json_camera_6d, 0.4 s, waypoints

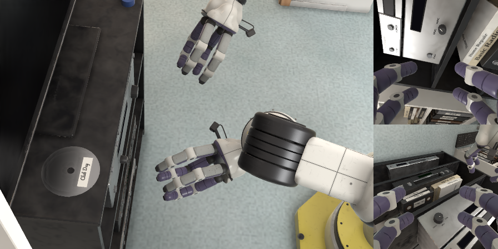R 19 -172 1450, -49 85 19, 13 28 -95, 107, tips 29 -72 234, 29 60 234, -29 60 234, -29 -61 234. L -51 155 1288, -93 33 -17, -5 35 94, 74, tips 30 50 235, 29 -50 234, -29 -50 235, -29 50 235. Camera 1181, 7 -58 -81
{"right": {"position": [0.019, -0.172, 1.450], "rotation": [0.864, 0.440, 0.246, 0.129, 0.280, -0.951], "gripper": 0.107, "thumb": [0.029, -0.072, 0.234], "index": [0.029, 0.060, 0.234], "middle": [-0.029, 0.060, 0.234], "ring": [-0.029, -0.061, 0.234]}, "left": {"position": [-0.051, 0.155, 1.288], "rotation": [-0.363, -0.880, 0.308, -0.046, 0.347, 0.937], "gripper": 0.074, "thumb": [0.030, 0.050, 0.235], "index": [0.029, -0.050, 0.234], "middle": [-0.029, -0.050, 0.235], "ring": [-0.029, 0.050, 0.235]}}

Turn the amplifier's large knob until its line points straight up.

{"right": {"position": [-0.007, -0.136, 1.452], "rotation": [0.749, 0.619, 0.236, 0.240, 0.078, -0.968], "gripper": 0.071, "thumb": [0.030, -0.053, 0.234], "index": [0.029, 0.041, 0.234], "middle": [-0.029, 0.041, 0.234], "ring": [-0.029, -0.042, 0.234]}, "left": {"position": [-0.050, 0.156, 1.289], "rotation": [-0.366, -0.878, 0.309, -0.048, 0.349, 0.936], "gripper": 0.075, "thumb": [0.030, 0.050, 0.235], "index": [0.029, -0.050, 0.234], "middle": [-0.029, -0.050, 0.235], "ring": [-0.029, 0.050, 0.235]}}
